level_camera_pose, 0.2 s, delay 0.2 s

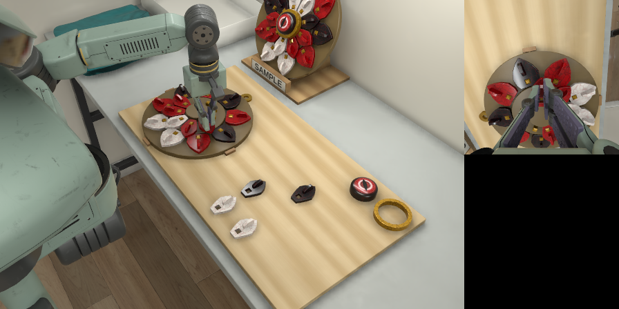R -70 712 836, 0 100 0, -91 0 -42, 6. Base. Camera 787, -1 71 71, 100 2 0
R483678459500600500409500458006 B500500500

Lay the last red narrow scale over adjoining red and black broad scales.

R483680459500600500409500458004
